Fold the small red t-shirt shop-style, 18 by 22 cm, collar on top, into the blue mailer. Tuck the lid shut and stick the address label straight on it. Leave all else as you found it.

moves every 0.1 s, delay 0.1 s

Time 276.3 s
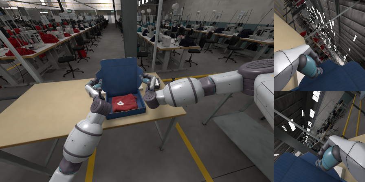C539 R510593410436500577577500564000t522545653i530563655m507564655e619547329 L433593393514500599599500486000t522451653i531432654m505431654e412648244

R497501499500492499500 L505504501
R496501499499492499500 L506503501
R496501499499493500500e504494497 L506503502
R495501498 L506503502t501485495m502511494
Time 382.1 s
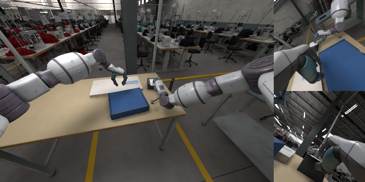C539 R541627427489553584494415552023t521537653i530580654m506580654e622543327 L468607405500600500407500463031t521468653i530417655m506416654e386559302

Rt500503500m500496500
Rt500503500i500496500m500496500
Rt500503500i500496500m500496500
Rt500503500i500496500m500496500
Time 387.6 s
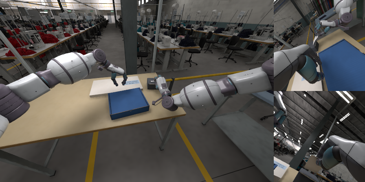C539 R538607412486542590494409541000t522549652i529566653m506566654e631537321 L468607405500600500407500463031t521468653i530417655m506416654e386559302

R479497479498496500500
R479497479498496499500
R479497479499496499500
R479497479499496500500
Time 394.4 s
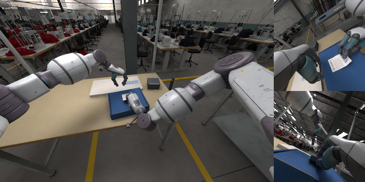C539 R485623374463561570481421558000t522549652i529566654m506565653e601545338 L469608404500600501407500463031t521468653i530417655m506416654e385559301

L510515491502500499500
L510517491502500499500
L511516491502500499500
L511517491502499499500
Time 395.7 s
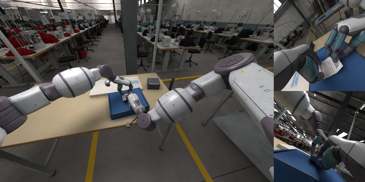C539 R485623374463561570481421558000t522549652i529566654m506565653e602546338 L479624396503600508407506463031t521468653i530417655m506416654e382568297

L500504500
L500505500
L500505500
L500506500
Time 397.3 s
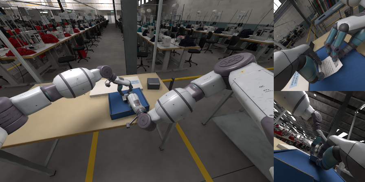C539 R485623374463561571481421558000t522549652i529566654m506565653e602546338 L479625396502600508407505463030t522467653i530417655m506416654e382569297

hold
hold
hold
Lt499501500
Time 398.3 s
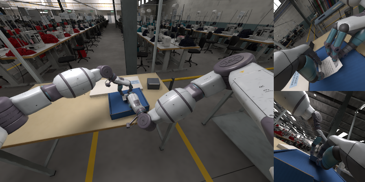C539 R485623374463561571481421558000t522549653i529566654m506566654e602546338 L479625396502600508407505462030t522467654i530417655m506416654e382569297

R500499500t500499500i500501500m500501500
R500499500t500499500i500502500m500502500 Lt499501500
R501499499t500496500i500504500m500504500
R501499497t500490500i500509500m500509500 L500504500
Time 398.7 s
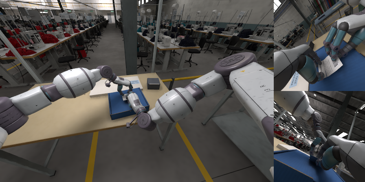C539 R485622374463561571481421558000t522547653i529568654m506567654e602545338 L479625396502600508407505462030t521467653i530417655m506416654e382569297

R501499495t499488500i500509501m500509501 Lt499501501
R502499494t499489500m500507501
R502499494
R502499494t499496500m500502500 L500505501
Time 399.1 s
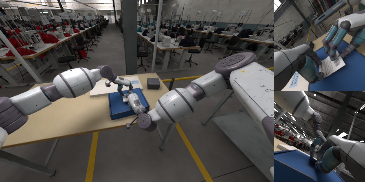C539 R485622373463561571481421558021t522536653i529577655m506576654e603545338 L479625396502600507407505462030t522467653i530417655m506416654e382569297

R502499492m500501500
R503499491 L500504501
R503499490t500501500
R503499490t500502500
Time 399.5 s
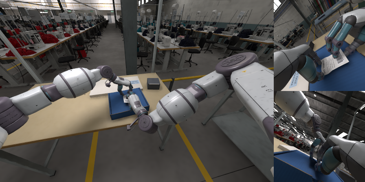C539 R486621369463561571481421558025t521532653i529577655m506578654e603545338 L479625396502600507407505462031t521468653i530417655m506416654e382569297

R503499490t500503500
R504499490t500503500
R504499490t500503500 Lt498500500
R504498491t500503500
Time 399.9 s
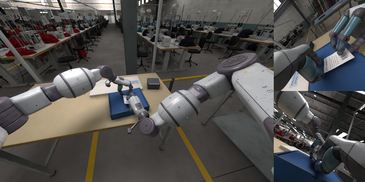C539 R487620365463561570481421558023t521535653i529577655m506578654e605546337 L479625396502600507407505462031t522468653i530417655m506416654e382569297

R507494491
R511489492
R514486494
R515485494
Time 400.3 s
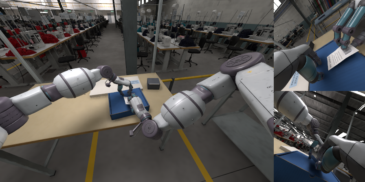C539 R491617361463561570481421558020t521537653i529577655m506578654e608544336 L479625396502600507407505462031t522468653i530417655m506416654e382569297

R515485494
R514486494
R508492496 Lt498499500
hold
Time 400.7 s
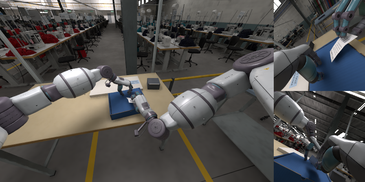C539 R497611358463561570481421558020t521538653i529577655m506578654e616540332 L479625396502600507407505462031t521468653i530417655m506416654e382569297

Rt500499501
hold
R500500501
Rt501500500
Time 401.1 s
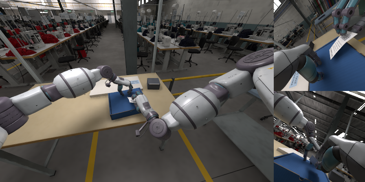C539 R497610357463561571481421558021t521537654i529577655m506578654e617539331 L479625396502600507407505462030t521467653i530417655m506416654e382569297

hold
R500501501
hold
Rt500500499
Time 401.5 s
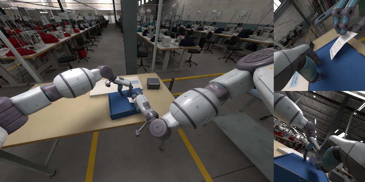C539 R497610358463561571481421558021t522537654i529577655m506578654e617539331 L479625396502600507407505462030t521467653i530417655m506416654e382569297

hold
Lt499499500
hold
hold
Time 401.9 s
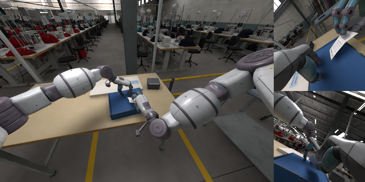C539 R498610358463561571481421558021t522537653i529577655m506578654e617539331 L479625396502600507407505462030t521467653i530417655m506416654e382569297

Rt499499500i500499500
Ri500495499m500497500
Ri500494499m500495500
Ri500495500 Lt498499499
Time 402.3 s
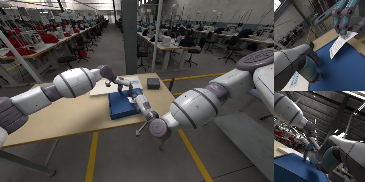C539 R498610358463561571481421558020t521536653i529576655m506578654e617539331 L479625396502600507407505462030t521467653i530417655m506416654e382569297

Ri500496500m500495500
Ri500496500m500495500
Ri500495500m500495500
Rm500495500
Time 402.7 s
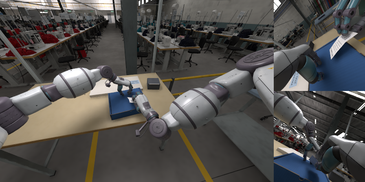C539 R498610358463561571481421558014t521536653i529570654m506571654e617539331 L479625396502600507407505462030t521468653i530417655m506416654e382569297

Ri500496500m500495500
Rt501503500i500499500m500500499 L500504501
Rt501506499i500498499m500501499 Lt498499500
Rt501509498i500497498m500500499
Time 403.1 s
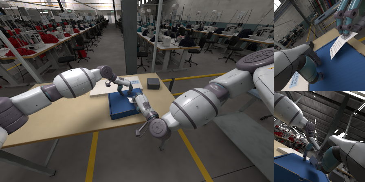C539 R498610358463561571481421558009t521536653i529566655m506566654e617539331 L479625396502600507407505462030t521468653i530417655m506416654e382569297

Ri500497498
Rt500503500i500498500
Lt499499501
Rt500501500i500499500m500499500
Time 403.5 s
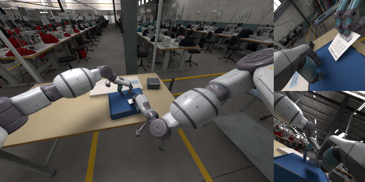C539 R498610358463561571481421558000t522544651i529563653m506566653e617539331 L479625396502600507407505462030t521467653i530417655m506416654e382569297

Rt500499500
hold
Ri500500501
Rm500499501
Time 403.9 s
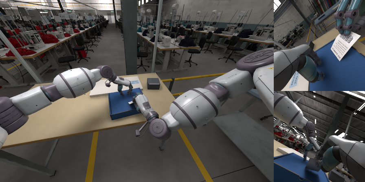C539 R498610358463561571481421558000t522543652i529562653m506565653e617539331 L479625396502600507407505462030t521467654i530417655m506416654e382569297

Rt500501500
Lt498499499
R500501501i500499499
Rt500501500m500499499
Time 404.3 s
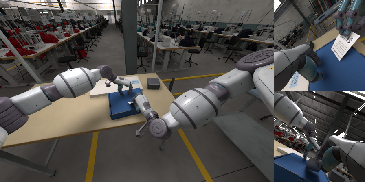C539 R498610358463561571481421558000t522543652i529562654m506564654e617539331 L479625396502600507407505462030t521467654i530417655m506416654e382569297

hold
R500501501m500499500 Lt498499500
hold
R499500502 L500502501
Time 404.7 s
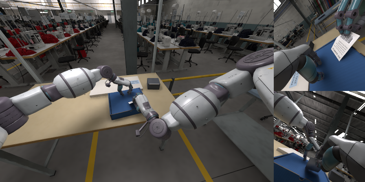C539 R498610358463561571481421558000t522544652i529562653m506564654e617539331 L479625396502600507407505462030t521467653i530417655m506416654e382569297

R496498504 L500496502
R493496507 L500488503
R491494508 L500482504t501500500
R490494508 L499482503t501501500
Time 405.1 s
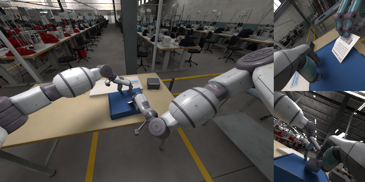C539 R496610359463561570481421558000t522544652i529562653m506563654e615538331 L479623396502600508407505463029t520466653i530417655m506416654e382568297

R490496511 L497485506
R490498514 L494488509t501501500
R490500516 L492490510
R489500517 L491491510
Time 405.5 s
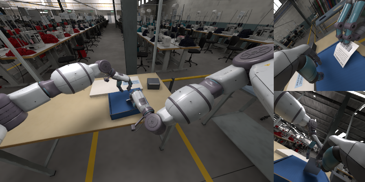C539 R492608363463561570481421558000t522544652i529562653m506563654e612537333 L478616399503600508407505463030t521467653i530417655m506416654e382566298

R489499516i500499500 L492491509e501493502
R489498516 L492491510e502492503
R489499515 L492490510
R491499515t500502500 L493491509
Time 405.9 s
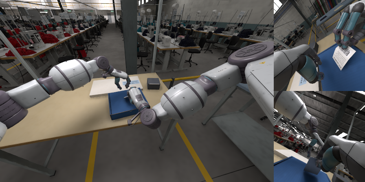C539 R487608370463561570481421558000t522544652i529562654m506563654e608535335 L474613403503600508407505463030t521467653i530417655m506416654e383563299

R494500509
L498499502
R500500499m500499500
Ri500498500 L500499500
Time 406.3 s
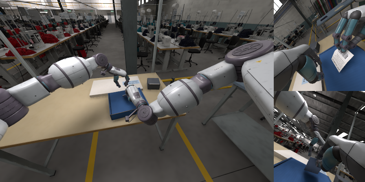C539 R484608374463561570481421558000t522544652i529562654m506564654e606535336 L472610405503600508407505463030t521467653i530417655m506416654e384562300

hold
Rt500503500 L500500500
Rm500499499
R500500499m500498499
